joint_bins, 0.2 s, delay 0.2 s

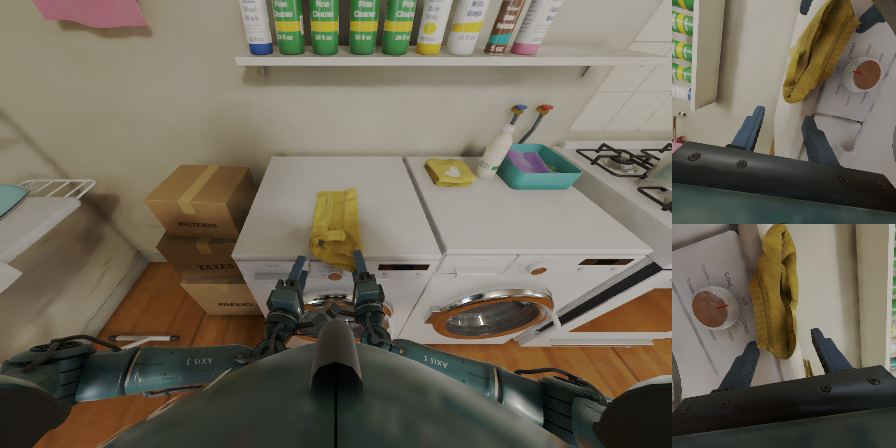R joints 18 26 -73 98 -69 -60 13, 467 -57 850, 99 13 -4, 4 -1 100, 67. L joints 30 38 -91 113 -62 -72 15, 429 84 886, 98 -18 -4, -4 -1 -100, 49. Torso joints 429. Base. Head 0 45. Camera 111 0 1360, 71 0 -71, 0 -100 0

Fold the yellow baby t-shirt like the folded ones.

129 128 129 128 130 129 127 136 128 128 128 128 128 128 128 114 128 128 128 128 128 128
